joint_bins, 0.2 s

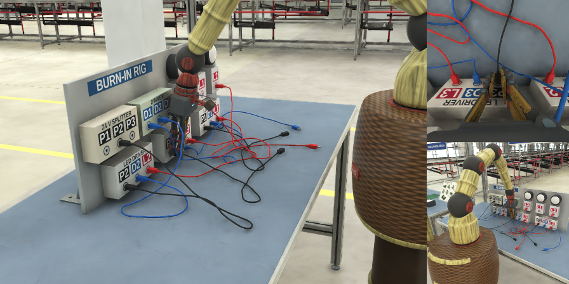R joints 13 39 23 84 -6 22 14, 685 -167 50, 18 -9 -98, 38 93 -1, 15. Torso joints 275. Camera 572 1161 558, 0 -94 -35, -100 1 -4

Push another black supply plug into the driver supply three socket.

128 130 127 125 129 130 127 0 128
